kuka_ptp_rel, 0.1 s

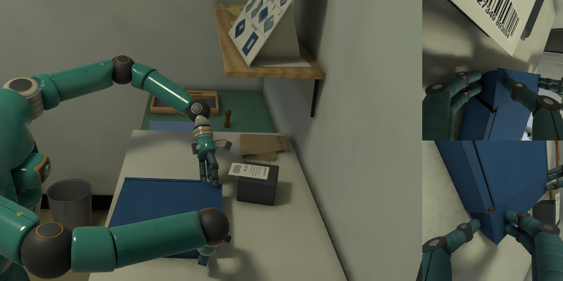R joints 89 55 -69 65 131 -67 -58, 607 -121 50, 0 72 -70, 24 68 69, 35, tips 0 -27 145, 12 25 147, -12 25 147. L joints 101 66 -95 79 -36 43 -64, 615 146 47, 21 -68 -71, 20 -68 71, 33, tips 0 25 145, 12 -25 147, -12 -24 146. Torso joints 449. Base. Camera 595 -1053 765, 1 90 -43, 100 1 4

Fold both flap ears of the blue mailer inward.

R: GRIP(35.8)
L: GRIP(30.2)
